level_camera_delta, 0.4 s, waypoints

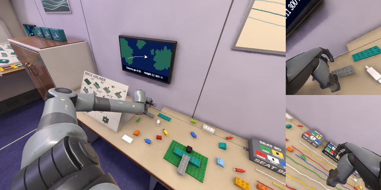R 650 411 30, 0 100 0, 57 0 82, 26, tips 17 17 107, 27 75 108, 6 44 75, -13 41 67. L 35 562 623, 4 100 6, -31 6 -95, 26, tips 17 -17 108, 27 -75 109, 6 -44 75, -13 -40 67. Base. Head 45 35. Camera 1394, 0 57 82, 100 0 0

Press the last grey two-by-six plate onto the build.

R500500500500501500501t499499500i500501500m500500499r500500500 L510540496499506501499t500500500i500501500m500500500r500500500 B500500500
